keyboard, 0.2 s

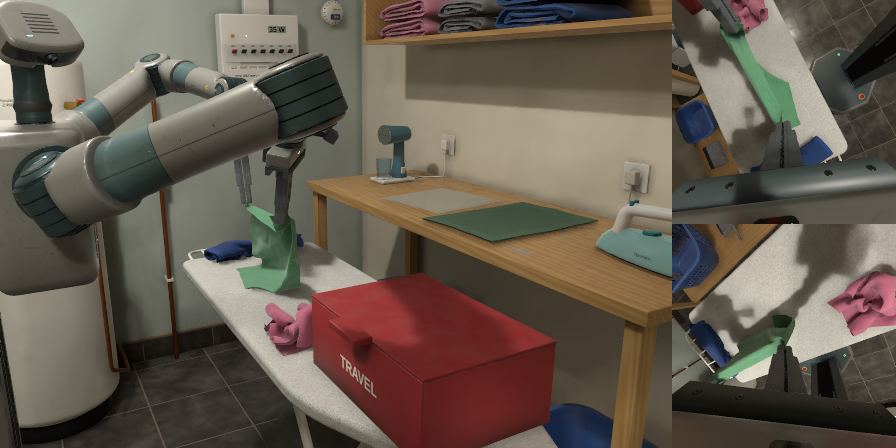R -120 306 1224, -14 96 24, -22 21 -95, 2. L -222 307 1419, 11 96 -25, -98 7 -16, 2. Base. Camera 1369, 0 25 97, 100 2 0

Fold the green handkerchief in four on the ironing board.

R> d2 r22 i1 e5 j2 x2 L> d2 r22 w2 k2 q4 x1
